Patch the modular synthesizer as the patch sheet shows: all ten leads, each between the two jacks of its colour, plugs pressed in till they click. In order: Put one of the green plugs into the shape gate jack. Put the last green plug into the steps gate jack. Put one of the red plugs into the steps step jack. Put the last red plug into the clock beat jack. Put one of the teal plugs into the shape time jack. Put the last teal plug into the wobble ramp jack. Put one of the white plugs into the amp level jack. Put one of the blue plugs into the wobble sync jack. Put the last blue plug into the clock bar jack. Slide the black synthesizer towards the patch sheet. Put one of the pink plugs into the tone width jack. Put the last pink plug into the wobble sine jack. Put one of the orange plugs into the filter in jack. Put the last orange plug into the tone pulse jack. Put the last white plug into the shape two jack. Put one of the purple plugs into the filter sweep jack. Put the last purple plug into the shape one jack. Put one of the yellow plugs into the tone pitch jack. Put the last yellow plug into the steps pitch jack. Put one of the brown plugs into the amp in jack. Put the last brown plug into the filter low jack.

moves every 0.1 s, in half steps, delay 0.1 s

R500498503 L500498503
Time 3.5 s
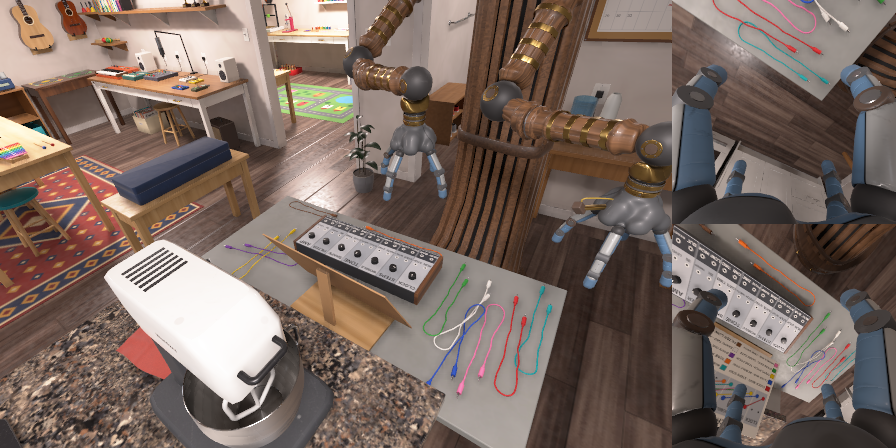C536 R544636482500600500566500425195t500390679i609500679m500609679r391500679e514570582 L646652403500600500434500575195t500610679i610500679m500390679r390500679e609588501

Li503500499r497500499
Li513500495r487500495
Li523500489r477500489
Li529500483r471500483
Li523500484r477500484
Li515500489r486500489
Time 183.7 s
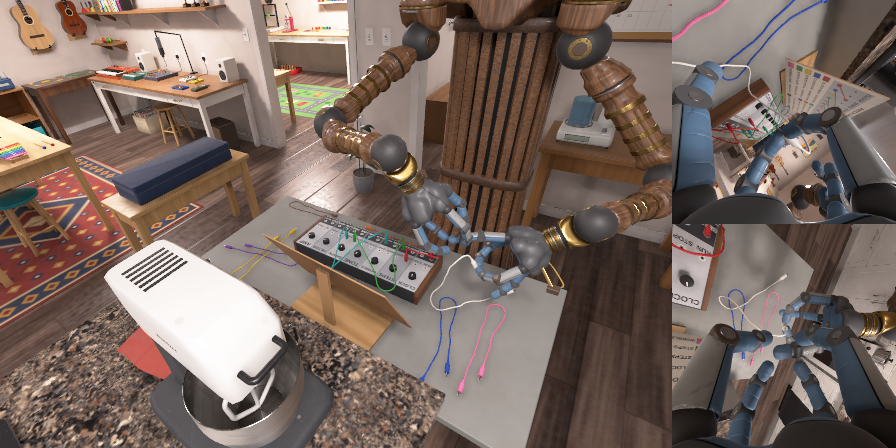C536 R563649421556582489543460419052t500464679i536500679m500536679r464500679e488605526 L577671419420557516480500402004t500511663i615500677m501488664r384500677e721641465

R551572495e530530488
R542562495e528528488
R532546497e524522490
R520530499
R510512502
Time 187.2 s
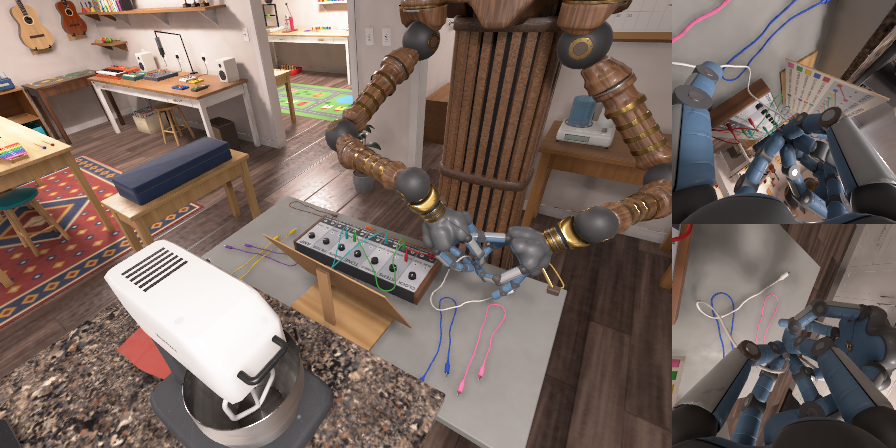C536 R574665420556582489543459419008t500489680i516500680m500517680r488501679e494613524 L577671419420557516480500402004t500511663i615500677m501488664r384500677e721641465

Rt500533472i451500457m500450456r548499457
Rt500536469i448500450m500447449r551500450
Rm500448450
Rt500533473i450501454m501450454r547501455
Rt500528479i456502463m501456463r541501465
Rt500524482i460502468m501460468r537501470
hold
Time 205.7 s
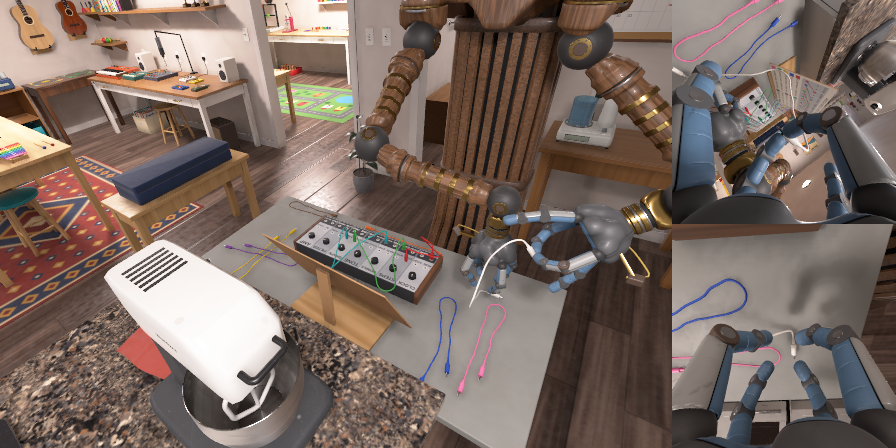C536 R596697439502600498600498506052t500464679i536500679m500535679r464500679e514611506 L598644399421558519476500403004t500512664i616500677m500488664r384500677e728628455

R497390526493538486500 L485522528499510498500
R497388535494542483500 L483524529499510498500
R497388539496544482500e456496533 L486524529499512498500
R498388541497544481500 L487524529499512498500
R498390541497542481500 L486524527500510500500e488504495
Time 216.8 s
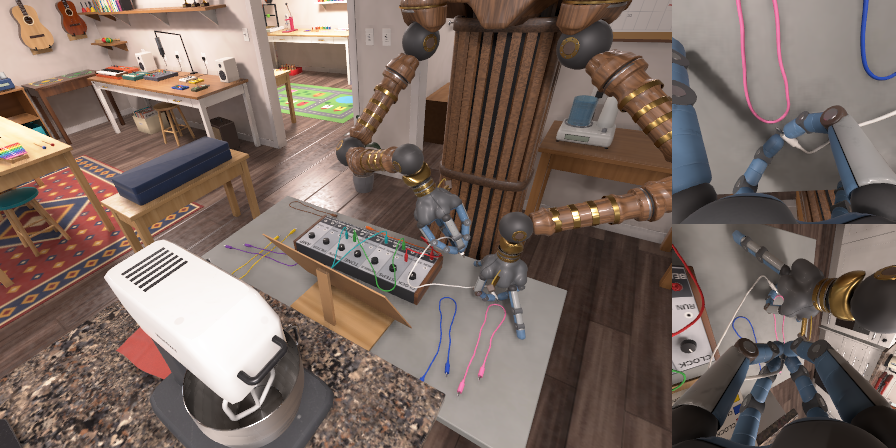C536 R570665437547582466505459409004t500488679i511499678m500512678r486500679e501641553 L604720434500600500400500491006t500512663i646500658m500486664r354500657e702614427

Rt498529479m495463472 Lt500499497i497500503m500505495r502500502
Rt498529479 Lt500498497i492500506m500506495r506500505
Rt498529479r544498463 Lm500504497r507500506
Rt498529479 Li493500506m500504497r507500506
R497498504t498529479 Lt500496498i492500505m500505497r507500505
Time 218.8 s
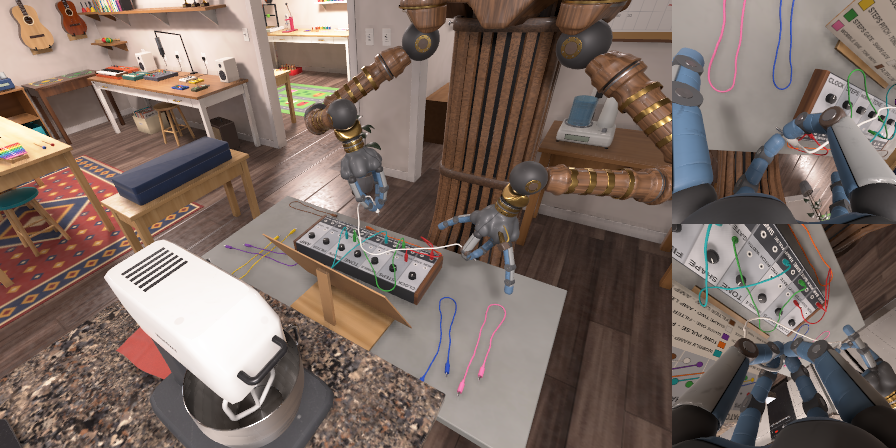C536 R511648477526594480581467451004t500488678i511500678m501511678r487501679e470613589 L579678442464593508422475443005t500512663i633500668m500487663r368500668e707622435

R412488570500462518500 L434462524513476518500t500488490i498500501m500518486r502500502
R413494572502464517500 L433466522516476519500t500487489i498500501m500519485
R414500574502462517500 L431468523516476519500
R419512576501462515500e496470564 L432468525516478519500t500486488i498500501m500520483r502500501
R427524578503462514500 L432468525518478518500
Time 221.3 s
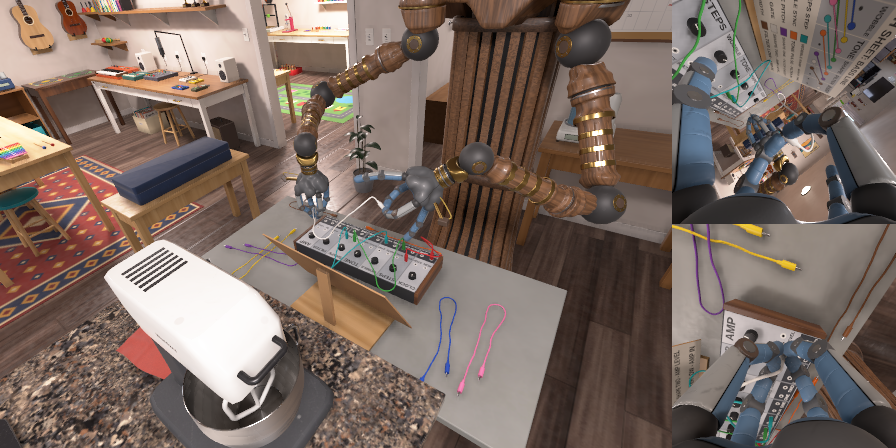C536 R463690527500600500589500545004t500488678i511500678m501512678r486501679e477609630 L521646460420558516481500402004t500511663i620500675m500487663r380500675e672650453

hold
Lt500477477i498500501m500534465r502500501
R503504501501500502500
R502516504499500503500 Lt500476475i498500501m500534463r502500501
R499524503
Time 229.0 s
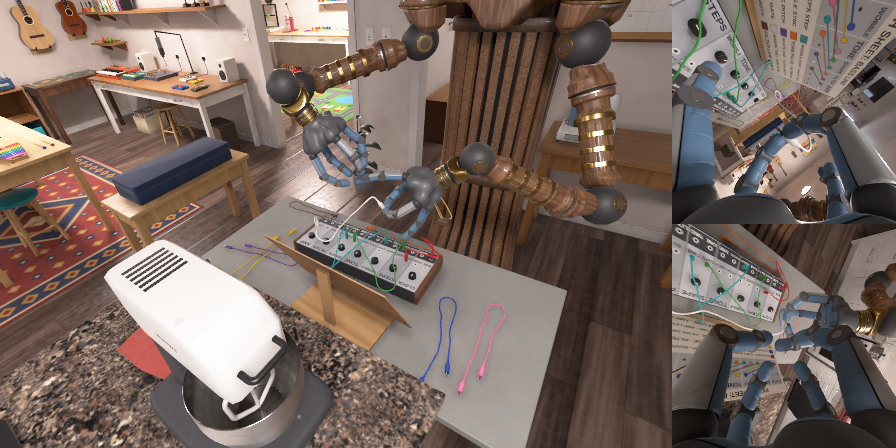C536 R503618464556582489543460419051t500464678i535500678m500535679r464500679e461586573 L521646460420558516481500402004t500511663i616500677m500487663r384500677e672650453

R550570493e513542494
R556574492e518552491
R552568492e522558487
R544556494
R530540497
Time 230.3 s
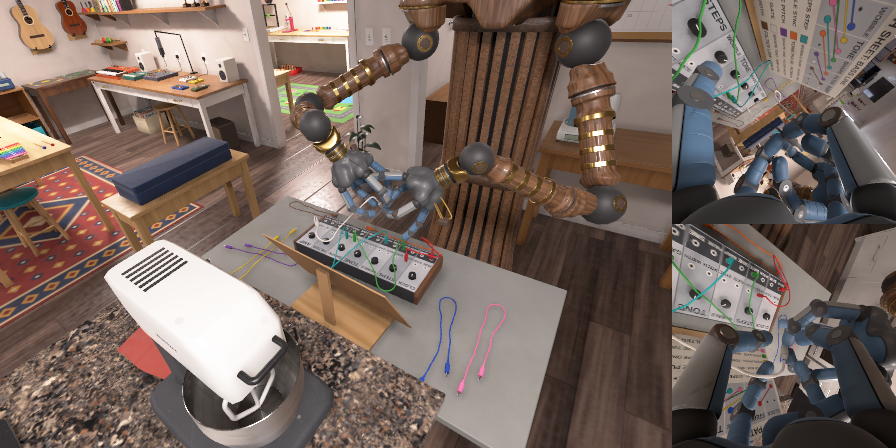C536 R518640461556582489543459419051t500464678i535500678m500535679r464500679e467602571 L521646460420558516481500402004t500511663i616500677m500487663r384500677e672650453

Rt500504500r505500500
Rt500504500i496500500m500495500r505500500
Rt500504500i496500500m500495500r505500500
Rt500504500i496500500m500495500r505500500
Rt500504500i496500500m500494500r505500500
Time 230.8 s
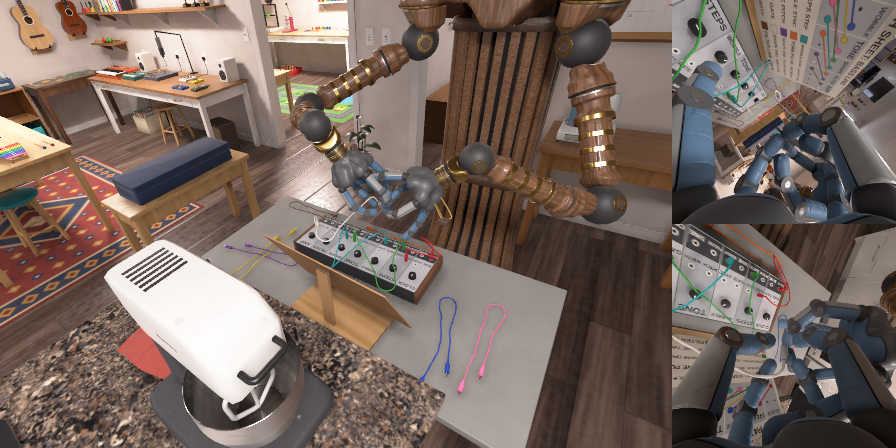C536 R518640461556582489543459419038t500471678i529500679m500529679r472500679e467602571 L521646460420558516481500402004t500511663i616500677m500487663r384500677e672650453

Rt500504501i496500501m500494500r505500500
Rt500504501i495500501m500494500r505500500
Rt500505500i495500500m500493499r506500500
Rt500506500i493500499m500493499r506500500
Rt500506500i493500499m500493499r506500500
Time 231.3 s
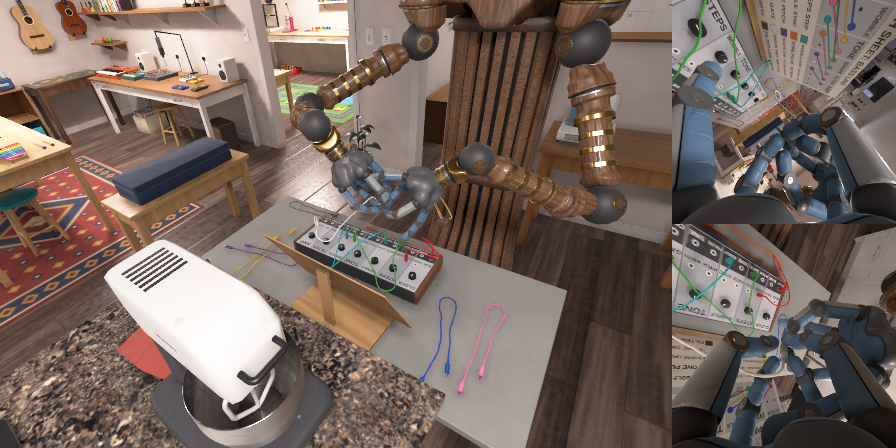C536 R518640461556582489543459419024t500478679i524500680m500521679r479500679e467602571 L521646460420558516481500402004t500511663i616500677m500487663r384500677e672650453

Rt500505500i494500500m500494500r506500500
Rt500506500i494500500m500494500r506500500
Rt500506499i494500499m500494499r506500499
Rt500506499i493500499m500493499r507500499
Rt500501499i494500499m500498499r502500499
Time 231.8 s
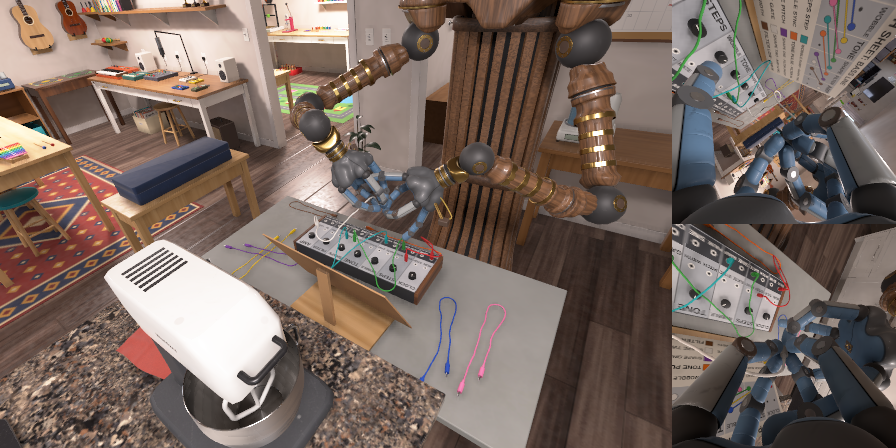C536 R518640461556582489543459419009t500486679i516500679m500515680r486500680e467602571 L521646460420558516481500402004t500511663i616500677m500487663r384500677e672650453

Rt500506497i492500496m500491495r509500495
Rt500521486i471500479m500469478r531500478
Rt500534475i455500460m500453459r547500458
Rt500536470i452500453m500449451r551500451
Rt500531477i458501463m500455461r545500461
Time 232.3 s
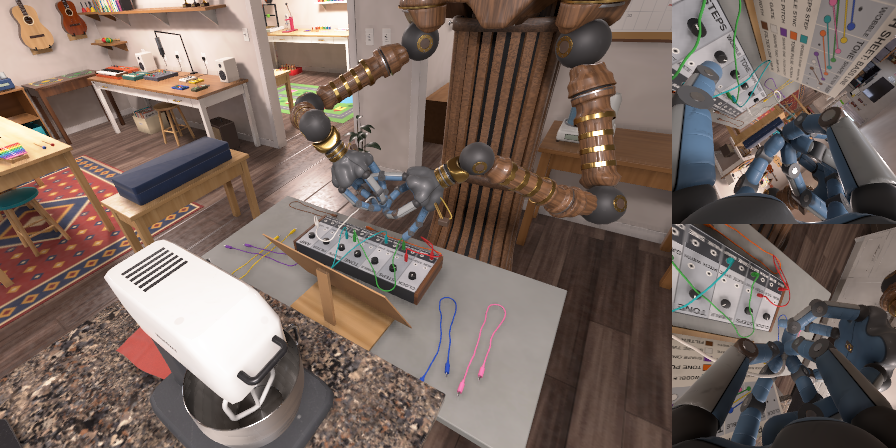C536 R518640461556582489543459419005t500488678i513499678m500513679r488500679e467602571 L521646460420558516481500402004t500511663i616500677m500487664r384500677e672650453

Rt500526481i463501470m500460468r539500468
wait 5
R504500503
hold
hold
Lt500489490i494500502m501522482r506500502
R503498501 Lt500509507m500488503
Rt500528480i461501468m500458465r542500465 Lt500514508m500480511
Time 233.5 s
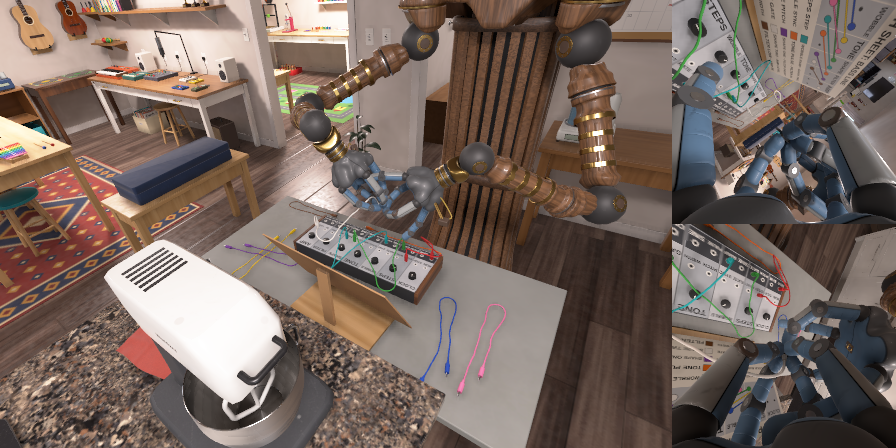C536 R518640461556582489543459419005t500488678i512500678m500513679r488500679e467602571 L521646460420558516481500402004t500511663i612500679m500487663r388500678e672650453

Lt500517508
Rt500526481i463501470m500460467r540500467 Lt500507503i499500500m500486508
Lt500497501m500499504
Lt500493500m500505503
Lt500496501m500507502
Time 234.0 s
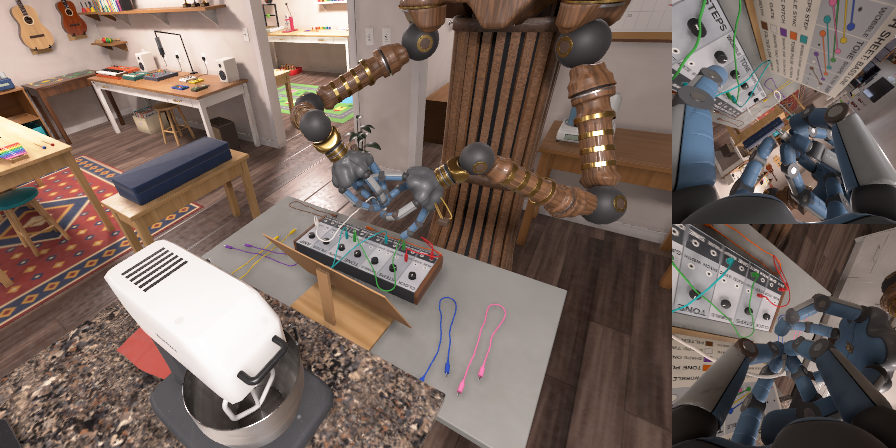C536 R518640461556582489543459419005t500488678i512500678m500513679r488500679e467602571 L521646460420558516481500402032t500521671i609500679m500470676r390500679e672650453

Lt500502504m500503503
Lt500508507
hold
Lt500504504
R499498503 L507498501t500500498i530500484m500501490r471500485
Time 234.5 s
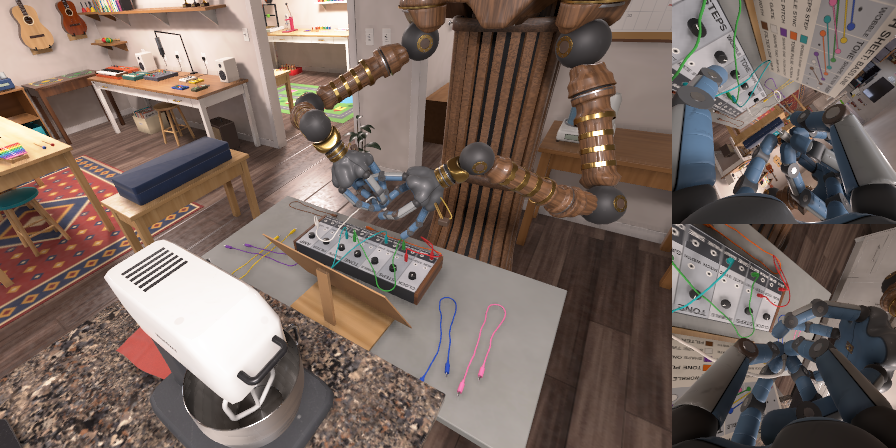C536 R518640461556582489543459419005t500488678i513500678m500513679r488500679e467602571 L521646460420558516481500402035t500527678i609500679m500472679r390500679e672650453

R481498507 L529496495t500503487i535500479m500493487r465500479
R461498511 L555492490t500505485i530500481m500494487r470500481
R444498512e492488511 L576490487m500494492e557512525
R440498514 L584490485i506500496r492500493
R453500512499496503500 L567500491504498496500t500499497i503500498r495500496
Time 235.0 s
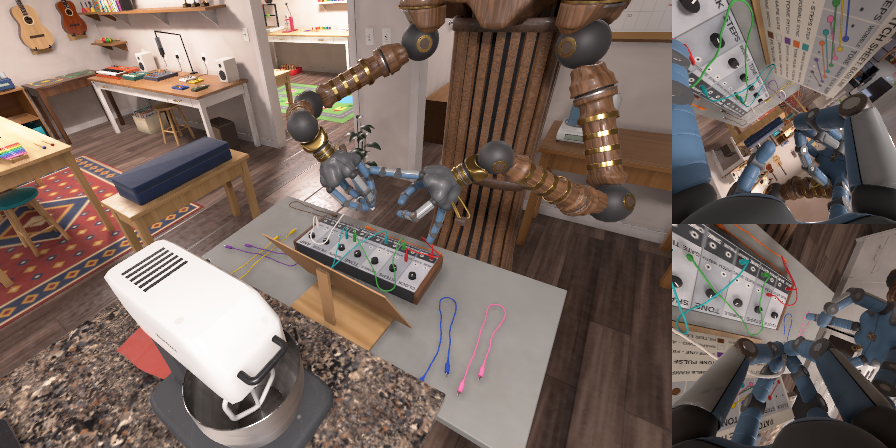C536 R506640464556582489543459419005t500488678i513500678m500513679r488500679e465601575 L536644457419557515481500402043t500531664i645500658m500468663r357500660e684653459

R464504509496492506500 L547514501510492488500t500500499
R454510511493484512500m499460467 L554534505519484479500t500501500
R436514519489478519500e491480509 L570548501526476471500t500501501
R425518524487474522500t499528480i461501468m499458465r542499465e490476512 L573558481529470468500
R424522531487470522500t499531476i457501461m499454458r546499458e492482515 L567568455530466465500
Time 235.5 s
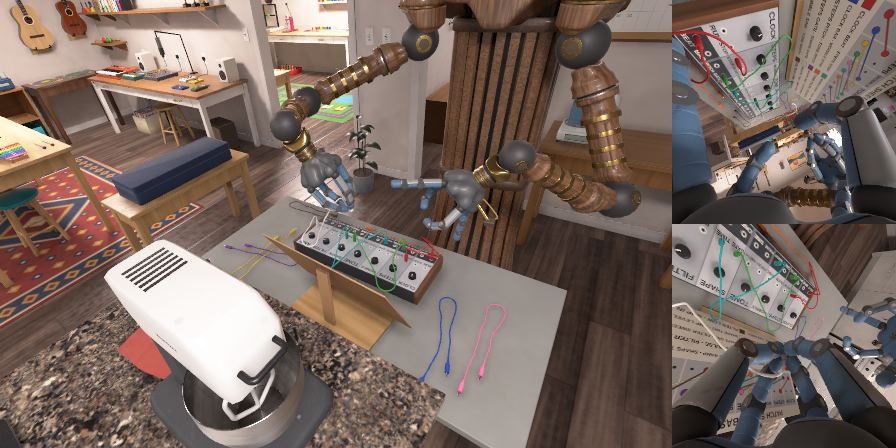C536 R490644468548587490561459432005t500488678i512500678m500513679r488500679e464597578 L553654455429569513502520402044t500532663i646500657m500468663r354500657e693655467

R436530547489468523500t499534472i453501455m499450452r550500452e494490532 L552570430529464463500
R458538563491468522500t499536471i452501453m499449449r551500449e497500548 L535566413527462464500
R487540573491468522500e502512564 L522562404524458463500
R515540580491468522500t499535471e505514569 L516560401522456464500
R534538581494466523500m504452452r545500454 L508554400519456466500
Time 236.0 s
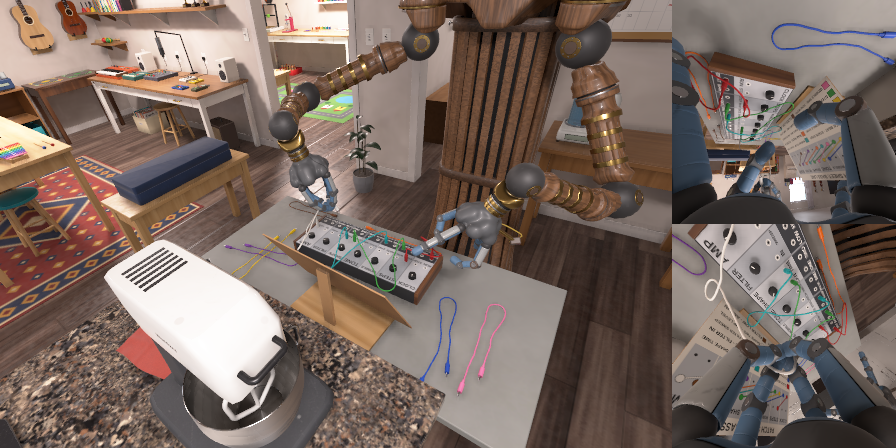C536 R480655485531595493586469458000t500494675i510498676m501510677r493501676e464598594 L562674431450586511546537419044t500532663i646500657m500468663r354500657e688652459

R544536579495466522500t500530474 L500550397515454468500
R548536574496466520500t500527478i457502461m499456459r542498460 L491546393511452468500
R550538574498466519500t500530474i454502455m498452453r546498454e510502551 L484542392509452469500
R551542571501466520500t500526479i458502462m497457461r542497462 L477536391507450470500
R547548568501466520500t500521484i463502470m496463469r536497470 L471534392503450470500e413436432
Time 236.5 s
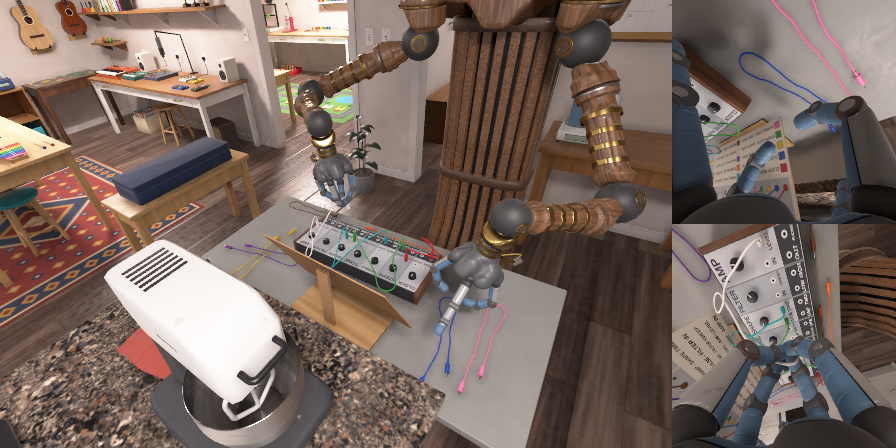C536 R492666506513599497599487490000t500494675i512498677m504509677r492504676e467601611 L560687402475597507586525455044t500532663i646500657m500468663r354500657e670640441

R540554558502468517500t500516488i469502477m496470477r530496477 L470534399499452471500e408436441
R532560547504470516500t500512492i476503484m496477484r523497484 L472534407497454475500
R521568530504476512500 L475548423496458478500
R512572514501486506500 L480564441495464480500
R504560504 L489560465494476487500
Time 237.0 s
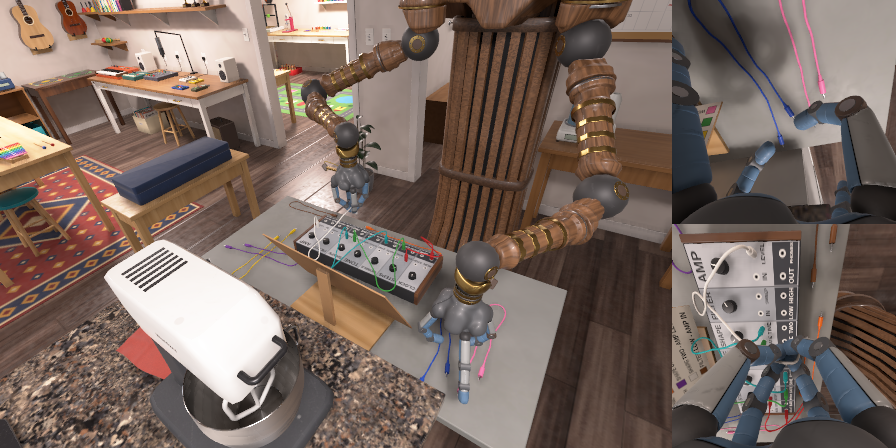C536 R499685517500600500599500515000t500493676i513497677m504509677r491503677e469604617 L553700378498600502600502494044t500532663i646500657m500468663r354500657e645626430

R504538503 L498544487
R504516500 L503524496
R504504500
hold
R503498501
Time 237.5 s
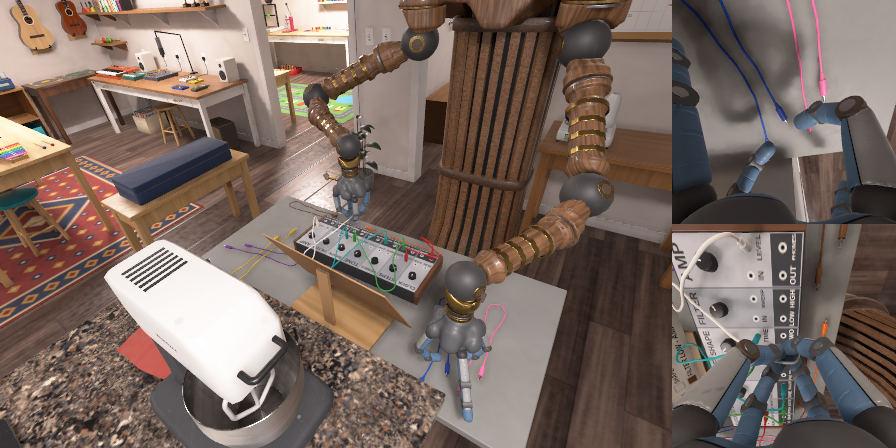C536 R499690517500600500599500515000t500493676i513497677m504509677r491503677e471606617 L553706376500600500600500498044t500532663i646500657m500468663r354500657e641626432

hold
hold
R503482501
R503464501
R501436502
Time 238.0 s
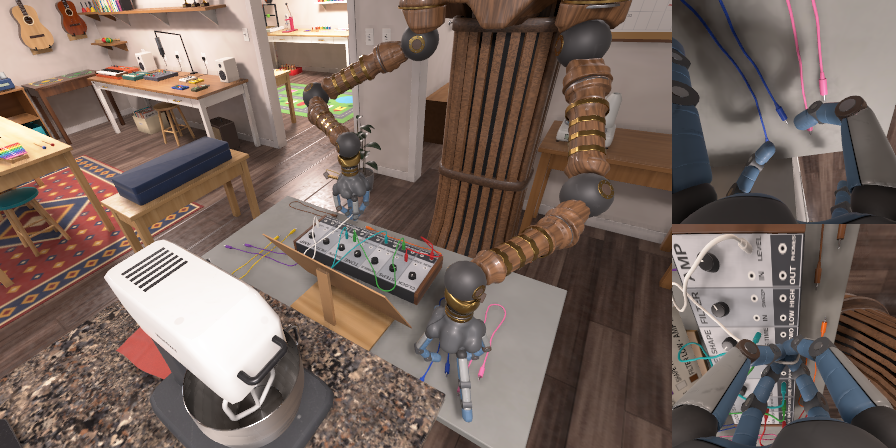C536 R499687517500600500599500515000t500493676i513497677m504509677r491503677e470605617 L553707376500600500600500498044t500532663i646500657m500468663r354500657e642626432

R495410503
R475404512t500515490i472503481m496474481r527497481
R447410524500504500500t500518487i467503476m496469476r531497476
R422430536502506499500t500522484i463503471m496464471r536497471
R406452544502506499500t500525480i459503465m496460465r540497465 L504498503
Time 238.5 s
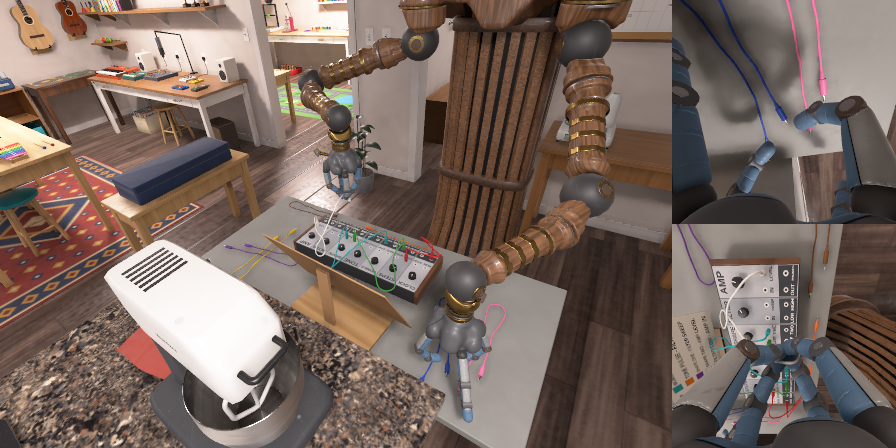C536 R488664522500600500599500513000t500493675i512497677m504508677r492503677e467591625 L553707376500600500600500498044t500532663i646500657m500468663r354500657e642626432

R397468549t500525481
R393478551500504500500t500520486i465503474m496468474r533497474
R394488552499506503500t500514490i472503481m495475481r526497481
R397496553501506502500t500518487i468503476m495470476r531496476
R399506557501504502500t500521484i463503471m496465471r536497471
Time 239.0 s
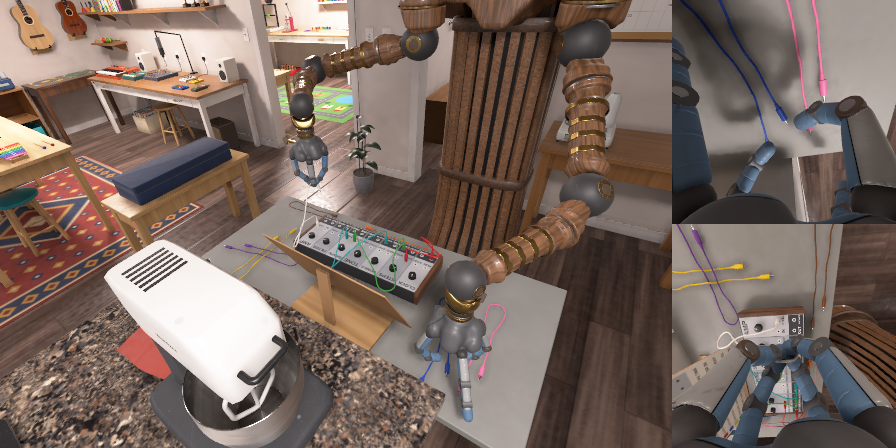C536 R458659536501600500600499508000t500493676i513497677m504508677r492503677e472584640 L553707377500600500600500498044t500532663i646500657m500468663r354500657e642626432

R402516560501504502500t500517488i469503478m496471478r530497478e513494527
R407530564499506503500t500516489i470503479m495472479r529497479e514500524
R415542567499506503500t500520485i465503473m495468473r533496473e515508522
R424556567t500523482i461503468m495463468r538496468e515518517
R433566567501504502500t500526478i457503462m495459462r542497461
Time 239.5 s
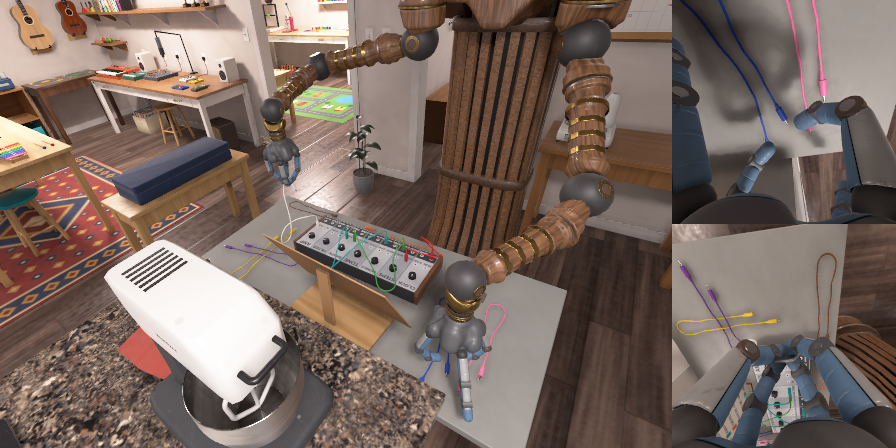C536 R432669554501600499600499504000t500493675i512497677m505508676r492504677e477585648 L553707377500600500600500498044t500532663i646500657m500468663r354500657e642626432

R442576562501506502500t500529475i453503456m495456457r545496456
R449584559500506504500t500530474i452503454m495454454r547496453
R457594553502506504500
R465600542m495455454e507544483
R480602523501502502500i452504454e504546476
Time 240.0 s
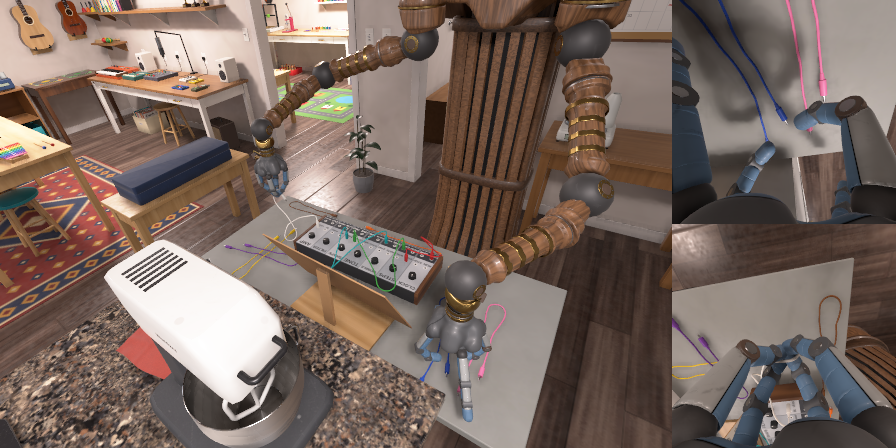C536 R418694569501600500600499499000t500494675i512496677m505507676r493504676e480596648 L553707377500600500600500498044t500532663i646500657m500468663r354500657e642626432

R494596510e505548473
R503572501e505538478
R505542497
R505518497t500528476i454504457m494457458r544495457
Rt500524481i459504465m494462466r539495466
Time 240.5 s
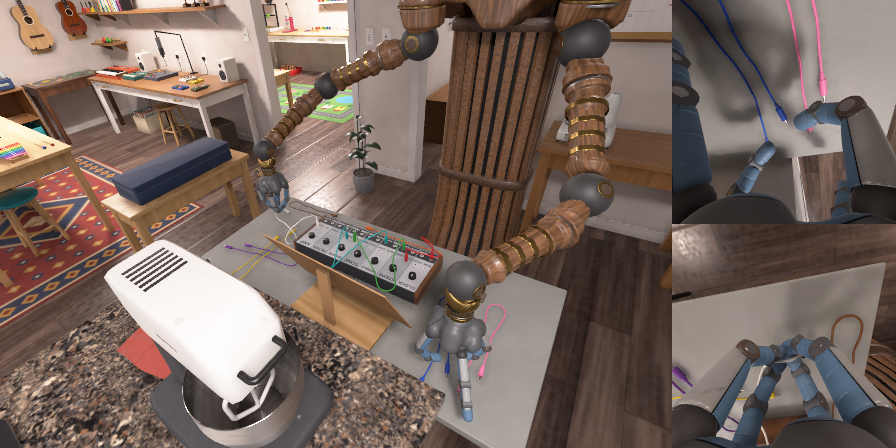C536 R416711570501600500600499498000t500494675i512496677m506507676r493505676e482604644 L553707376500600500600500498044t500532663i646500657m500468663r354500657e642626432

Rt500519486i465504473m494468474r533495474
Rt500514491i472504481m495475482r526495482
Rt500512492i475504483m495478484r523496484
hold
hold
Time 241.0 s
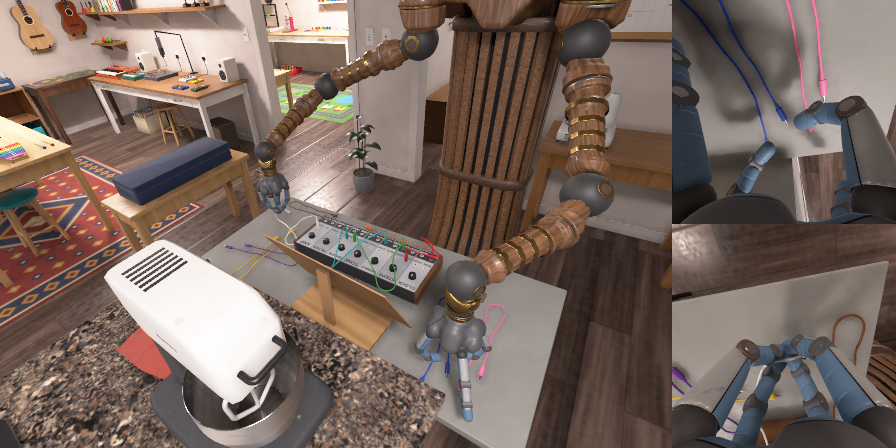C536 R416711570500600500600500498000t500493676i513496678m505508676r492504677e482604644 L553707377500600500600500498044t500532663i646500657m500468663r354500657e642626432

Ri474504483
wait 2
Rt500509493i478504485m496482486r519496486
Rt500494499i495504494m496500495r501496495
Rt500478503i515504500m496520501r480496501
Rt500476503i522504502m496528503r473496503
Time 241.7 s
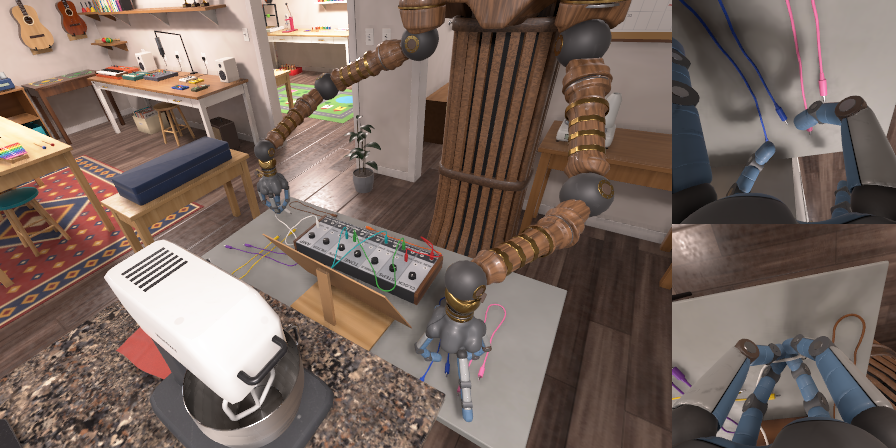C536 R416711570500600500600500498000t500490675i514496677m505509674r490503676e482604644 L553707377500600500600500498044t500532663i646500657m500468663r354500657e642626432

Rt500478504m496530505r472498504
Rm498524503r477498502
Rt500495501m498517502r484498501
hold
Rm500505501
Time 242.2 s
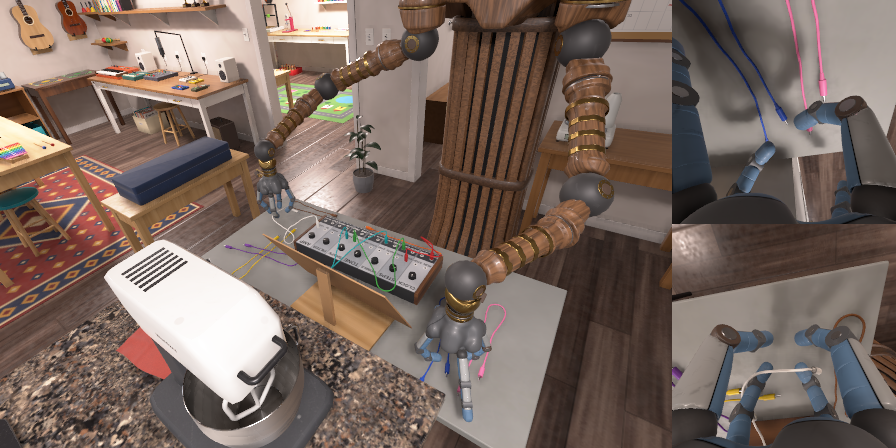C536 R416711570500600500600500498058t500465679i535500679m498543679r457500679e482604644 L553707377500600500600500498044t500532663i646500657m500468663r354500657e642626432

Rm501501501r500499501
R503494501m502498501r502499501
R503488501m502496501r504499501
R502488499m502495500r505499500
Rm501494500r506499500
